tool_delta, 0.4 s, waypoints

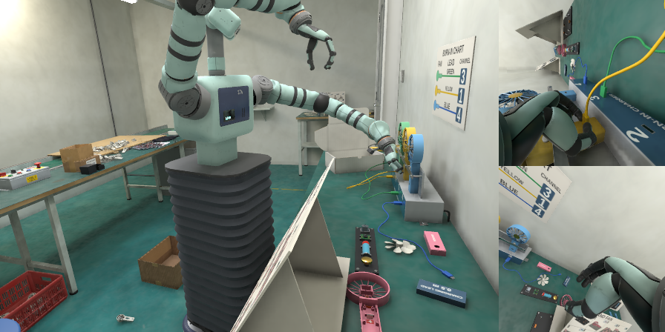R 202 -29 904, 0 100 0, 74 0 -67, 35, tips 12 15 104, 18 63 106, 4 63 105. L 569 381 1129, 59 77 -25, 43 -4 90, 3, tips 18 -28 91, 15 -48 91, 6 -38 53. Base. Camera 485, -2 27 96, 100 7 0

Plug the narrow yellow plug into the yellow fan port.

R501501500500501500499t500500500i500500500 L495500505497499495497t499481488i505518486m500500500 B500500500
